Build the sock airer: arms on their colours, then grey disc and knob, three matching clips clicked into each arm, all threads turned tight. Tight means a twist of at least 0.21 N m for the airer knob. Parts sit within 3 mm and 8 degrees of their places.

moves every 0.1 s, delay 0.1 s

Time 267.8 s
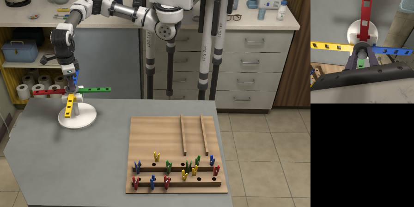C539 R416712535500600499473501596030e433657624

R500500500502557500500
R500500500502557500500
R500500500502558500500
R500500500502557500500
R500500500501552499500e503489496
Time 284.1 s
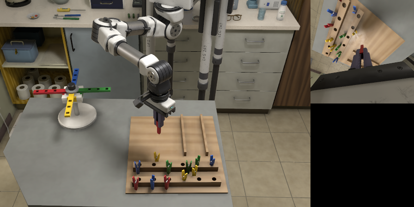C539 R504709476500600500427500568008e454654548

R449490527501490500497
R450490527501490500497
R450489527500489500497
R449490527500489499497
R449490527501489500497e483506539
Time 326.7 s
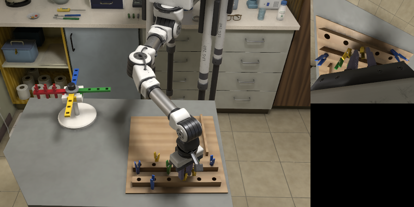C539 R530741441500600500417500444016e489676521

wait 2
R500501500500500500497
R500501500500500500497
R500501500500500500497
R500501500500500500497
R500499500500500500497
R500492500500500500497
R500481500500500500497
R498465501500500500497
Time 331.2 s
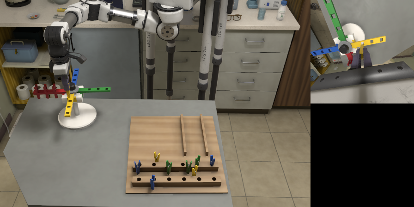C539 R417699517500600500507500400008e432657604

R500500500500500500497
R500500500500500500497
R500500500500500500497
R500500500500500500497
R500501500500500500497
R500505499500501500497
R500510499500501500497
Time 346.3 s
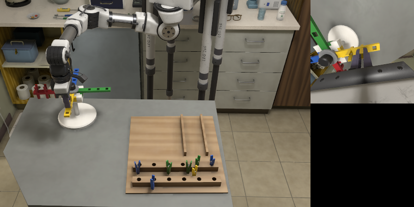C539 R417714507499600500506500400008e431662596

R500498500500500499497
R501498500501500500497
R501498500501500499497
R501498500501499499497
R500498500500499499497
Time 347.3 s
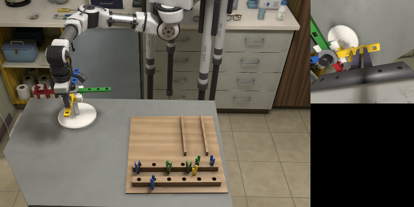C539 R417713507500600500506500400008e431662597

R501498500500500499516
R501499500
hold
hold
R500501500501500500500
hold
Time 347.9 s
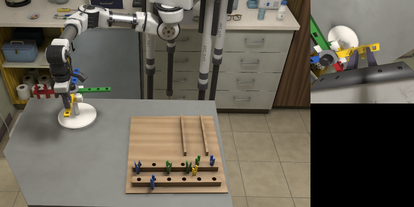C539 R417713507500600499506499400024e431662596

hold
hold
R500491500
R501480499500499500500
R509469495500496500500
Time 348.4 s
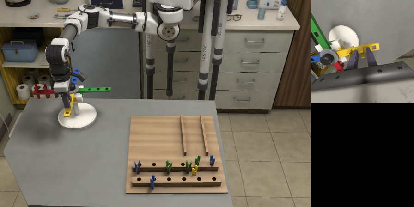C539 R417711507500600500506500400024e431662596

R520465490500494500495
R533470483500493500500
R544481478500492500500
R550494475500492500500
R551502475500492499500
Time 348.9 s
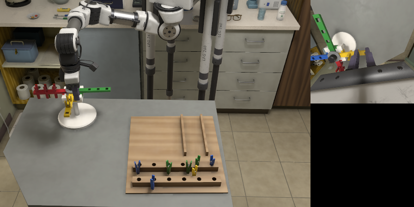C539 R432698500500600500517500401019e434654590

R550507475500492499500
R550510475500492500500
R550512475500492500500
R550513475500492500500
R550513475500492500500
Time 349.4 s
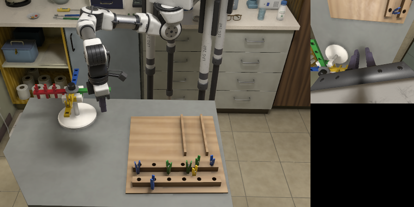C539 R458702487500600500531500405019e437655576

R550513475500492500500
R550512475500492500500
R549512475500492499500
R550512475499492499500
R550513476499492500500
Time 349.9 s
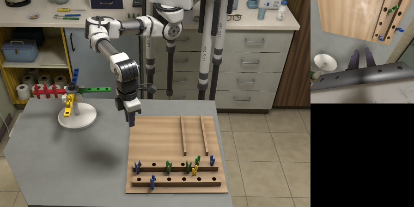C539 R483708474500600501544500410019e446657557

R550513476500492500500
R550513475500492500500
R550513475500492500500
R550512475499492500500
R550512475499492500500
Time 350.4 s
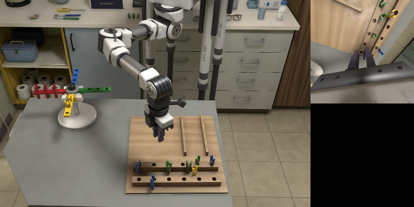C539 R509715461500600501556501417019e460661539

R549513476500492500500
R549515476500492500500
R547517477499492500500
R539522481499492500500
R528526486500493500500
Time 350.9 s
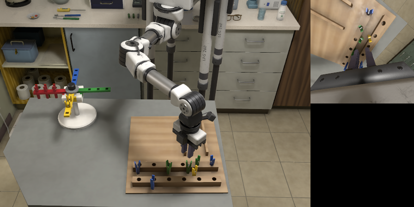C539 R534723449500600500568500426019e482666524

R515523492
R506517497499498500500
R500509500
hold
R500501500
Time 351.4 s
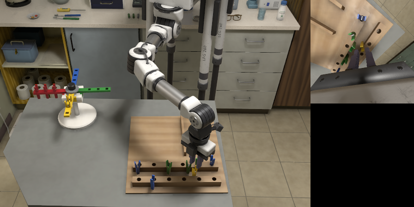C539 R539731446500600500572500430019e489671521

hold
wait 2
R500507500500501500500
R501515500500503500500
R501519501
R500517500
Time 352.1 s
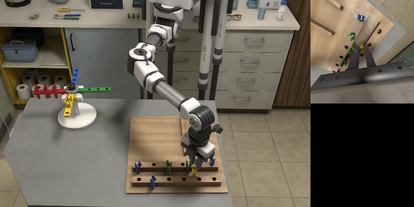C539 R540734446500600500570500429019e489673521

R500513500
R500509500500500500487
R500506500
R500504500
hold
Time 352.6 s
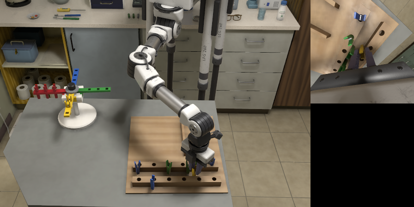C539 R540740446500600500570500428016e489676520

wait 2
R500501500500500500497
R500501500500500500497
R500501500500500500497
R500501500500500500497
R500499500500500500497
R500492500500500500497
R500481500500500500497
R498465501500503500497
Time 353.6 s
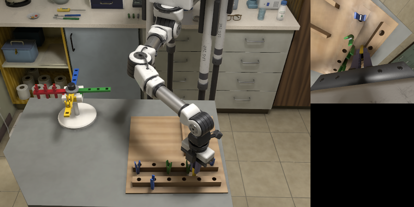C539 R540739446500600500570500428008e489676521

R494455502500506500497
R484450506500508500497
R475451510501508500497
R465457514501508500497
R459464517500507500497
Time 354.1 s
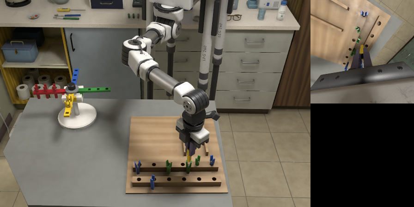C539 R532716449500600500561500421008e484664524

R453471520500507500497
R450477521500508500497
R448482521501508500497
R448486522501508500497
R447489522501507500497
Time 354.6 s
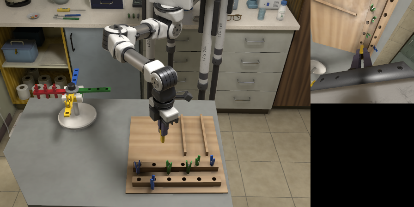C539 R508703460500600500550500414008e466656536

R446491523500507500497
R446493523500508500497
R446493523500508500497
R447493522500508500497
R446493522501508500497
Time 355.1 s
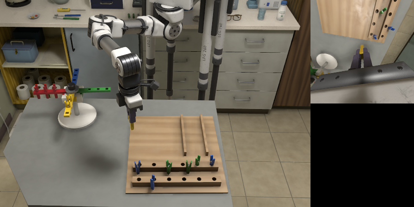C539 R480699472500600499538500407008e450654553

R446494523501507500497
R446494523500507500497
R447493523500508500497
R446493523500508500497
R446494523500508500497
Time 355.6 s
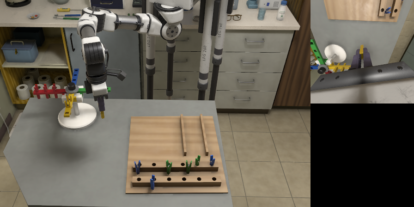C539 R453695483500600500525500403008e440653570

R446494523500508500497
R446495522501508500497
R447497522501507501497
R454505520500507501497
R464512516500507500497
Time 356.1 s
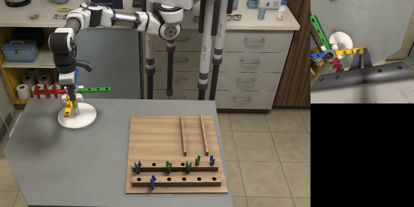C539 R425693495500600500512500401008e436653581

R479515509500505500497
R492514503500502500497
R499509500500500501497
R500504500500500501497
R500501500500500500497
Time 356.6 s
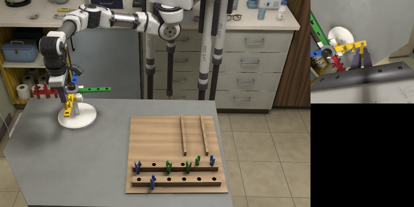C539 R418699498500600500506500400008e434656585

R501500500500500500497
R501500499500500500497
R500500499500500500497
R500500500500500500497
R500500500500500500497
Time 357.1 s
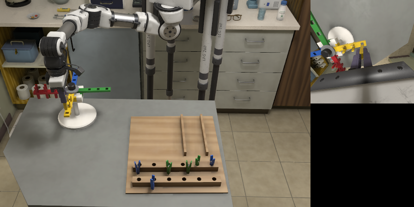C539 R418699498500600500506500400008e434656585

R500500500500500500497
R500500500500500500497
R500501500500500500497
R499505500500500500497
R499510501500501500497
R499512501500501500497
R500511500500501500497
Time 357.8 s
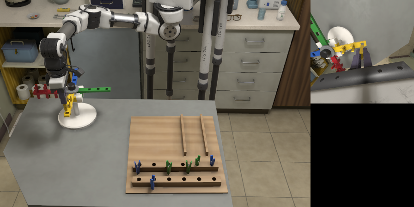C539 R418701498500600500505500400008e434657586

R500509500500500500497
R500508500500500500497
R500505500500500500497
R500502500500500500497
R500500500500500500497
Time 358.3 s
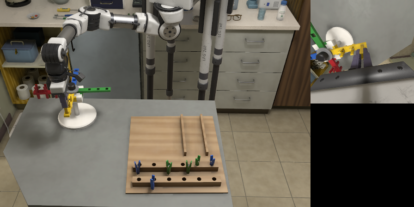C539 R417706498500600500505500400008e433659586

R500499500500500500497
R500500500500500500497
R500500500500500500497
R501504500500499500497
R503510500500499500497
R503515500500499500497
R502517500500499500497
R500515500500499500497
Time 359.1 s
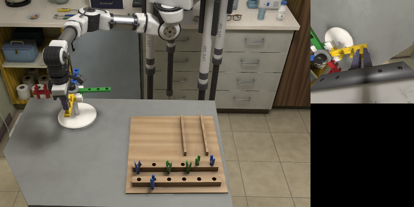C539 R418709498500600500506500400008e433661586

R499513500500500500497
R499511500500500500497
R499513500500500500497
R499515500500500500497
R499515500501500499497
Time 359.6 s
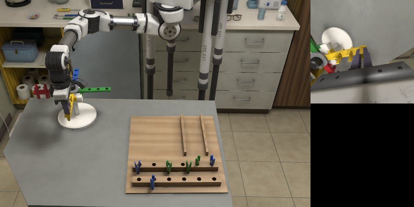C539 R418714498499600499507499400008e432664587

R499515500501500499500
hold
hold
R499506500
R499499500
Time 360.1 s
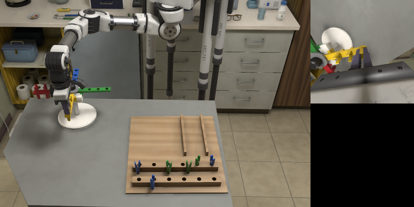C539 R418714498500600500507500400008e432664587

R499497500
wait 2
R500498500
R500498500501500500497
R500498500501500500497
hold
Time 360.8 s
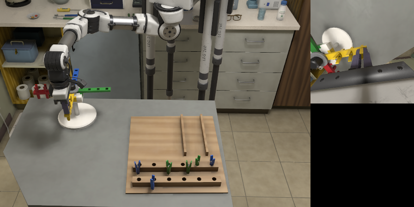C539 R418713498500600499506499400008e432663587

hold
hold
R500499500501499500516
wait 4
R500501501
hold
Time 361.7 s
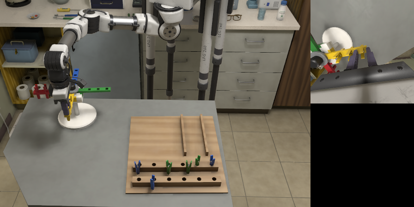C539 R418713498500600500507500400024e432663587

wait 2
R500491500
R503481499
R513472494500501500500
R526470490500503500500
R539478484500503500500
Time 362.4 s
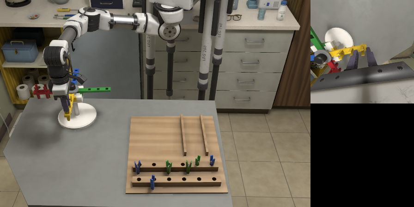C539 R420707498500600500506500400024e433660586

R547490482500503500500
R551501480500503500500
R551506480500503500500
R552510480500503500500
R552511480500503500500
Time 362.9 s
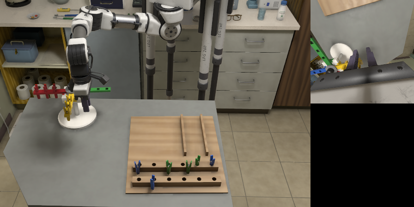C539 R443702488500600500501500400024e437656577

R551512480500503500500
R551512480500503499500
R551512480500503499500
R551511480500502500500
R551511481500502500500
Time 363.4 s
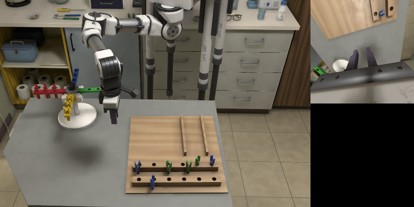C539 R469708478500600500495500400024e442657564

R551511480500503500500
R550511480500503500500
R551511480499503500500
R551511481499503500500
R551512480500503500500
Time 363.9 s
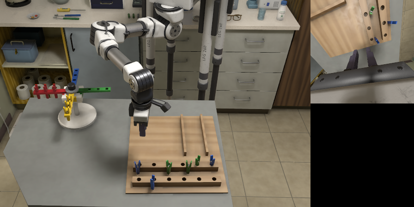C539 R495713468500600500491500400024e453658547

R551512480500503500500
R551512480500503500500
R550513481499503500500
R548516482499503500500
R540521484500503500500
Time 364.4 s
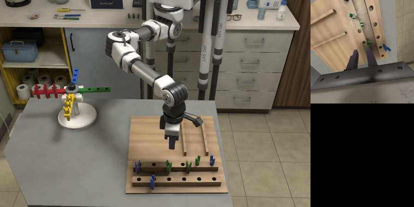C539 R521720458500600500485500401024e470662532

R530526488500503500500
R516523494
R506517498
R500509500
hold
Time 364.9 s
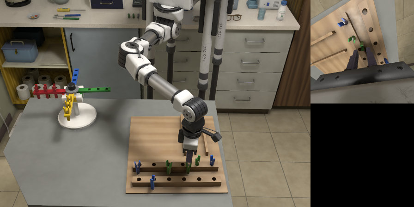C539 R535730453500600500481500402024e481668525

R499501500
hold
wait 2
R500507501500501500500
R500515501500502500500
R500519501500502500500
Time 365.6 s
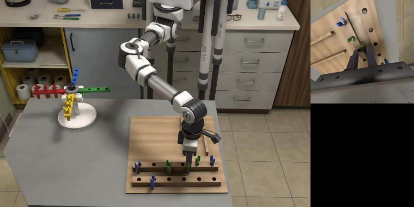C539 R534732453500600500481500402024e480669525

R500518500
R500514500
R500509500500500500482
R500505500
R500503500
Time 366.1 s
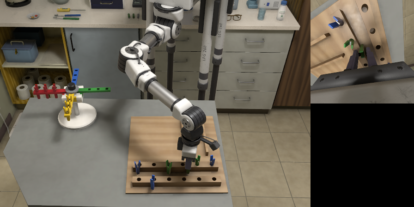C539 R534740453500600500479500402024e480672524

R500502500
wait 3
R500501500500500500497
R500501500500500500497
R500501500500500500497
R500501500500500500497
R500499500500500500497
R500491500500500500497
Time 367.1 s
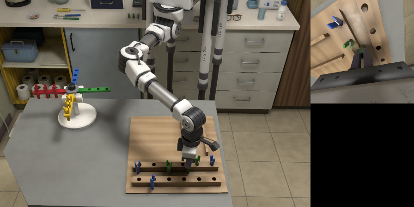C539 R534741453500600500479500402008e480673524

R500480500500501500497
R498466501500505500497
R495455503500510500497
R489449508500513500497
R482449515500514500497
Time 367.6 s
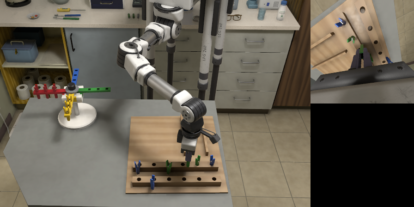C539 R534729453500600500473500404008e479666525

R473454522500514500497
R467460526501514500497
R463468530501514500497
R460474533501514500497
R457480535500515500497
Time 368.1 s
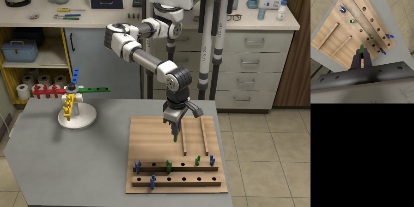C539 R520706465500600500450500413008e466653537

R456483535500515500497
R455487536501514500497
R455490537501514500497
R455493537501514500497
R455494537500514500497
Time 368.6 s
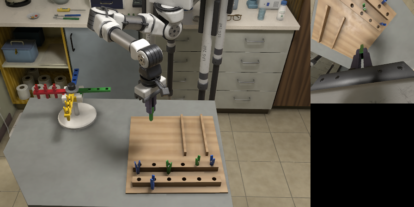C539 R498698483500600500430500429008e449646559

R454494537500514500497
R454495537501515500497
R454495537501515500497
R455496537501514500497
R455495537500514500497
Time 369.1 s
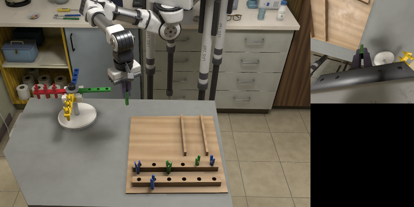C539 R474696502500600500414500450008e438644585

R455496537500514500497
R454495537500514500497
R455496537501514500497
R455497537501514500497
R456499536501514500497
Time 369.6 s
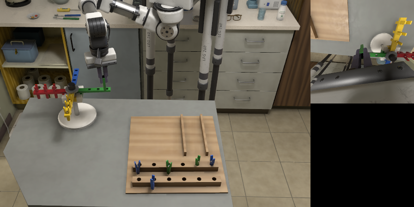C539 R451693521500600499404500473008e436645610

R461505532500514500497
R469513525500512501497
R482516514500507501497
R493515505501503500497
R499509501501500500497
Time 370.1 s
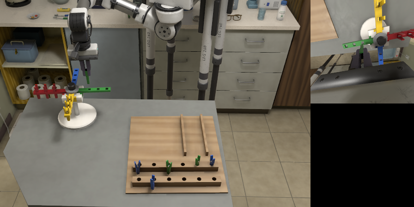C539 R434697536500600499400500493008e437648626

R501504500500500500497
R501501500500500500497
R500500500500500500497
R500500499500500500497
R500500500500500500497
R500500500500500500497
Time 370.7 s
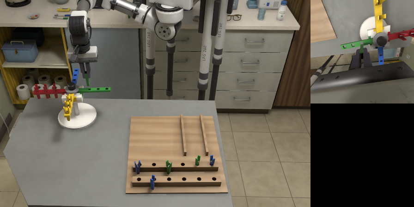C539 R433699536500600500400500494008e436649626

R500500500500500500497
R500500500500500500497
R500500500500500500497
R500501500500500500497
R501506500500500500497
R502511499500500500497
R502513499500500500497
R501512499500500500497
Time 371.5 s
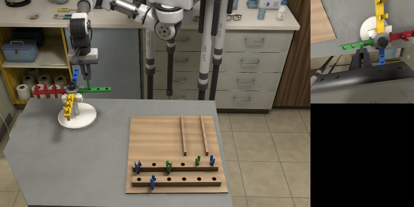C539 R434702536500600500400500494008e436650626

R500510500500500500497
R500508501500500500497
R500504500500500500497
R500501500500500500497
R500500500500500500497
